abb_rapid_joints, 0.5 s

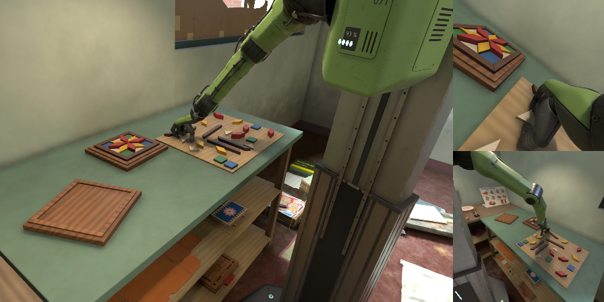R joints -45 54 57 -11 109, 86 -682 7, 0 0 -100, 37 -93 0, 22, tips 16 21 107, 16 73 108, 6 44 74, -10 40 66. Torso joints 870. Base. Camera 665 294 572, -57 -67 -47, -79 61 9
MoveAbsJ [-45.4,54.5,57.3,-10.6,108.9], vmax, fine, tool0;
g_MoveTo 22.3;
Set_thumb [16.4,20.8,106.5];
Set_index [16.4,72.6,108.3];
Set_middle [6.3,43.5,74.4];
Set_ring [-10.0,40.3,65.7];
Set_torso [870.0];
Set_base [0.0,0.0,0.0];

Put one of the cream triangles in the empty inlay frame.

MoveAbsJ [-46.6,55.1,58.8,-11.5,110.0], vmax, fine, tool0;
g_MoveTo 22.4;
Set_thumb [16.2,21.2,106.7];
Set_index [16.2,72.1,107.8];
Set_middle [6.3,43.5,73.9];
Set_ring [-10.0,40.3,65.8];
